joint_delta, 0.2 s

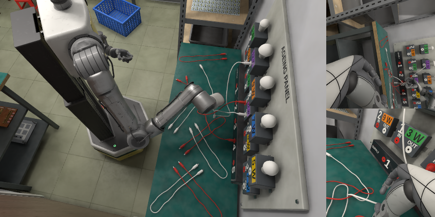R joints 5 33 11 118 45 -85 11, 541 -422 925, -2 21 -98, 100 7 0, 11, tips 17 31 122, 18 70 123, 7 47 80, -11 43 71. L joints -43 23 -15 127 110 -39 17, 238 84 878, 10 -96 27, -90 3 44, 11, tips 16 -31 123, 18 -70 124, 7 -47 80, -11 -44 71. Torso joints 796. Base. Camera 140 -790 1868, 16 42 -90, 92 -39 -2

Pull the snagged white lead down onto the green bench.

R492490490490487519490499t500499500i500500500m500500500r500500500 Lt500501500i500500500m500500500r500500500 B500500500
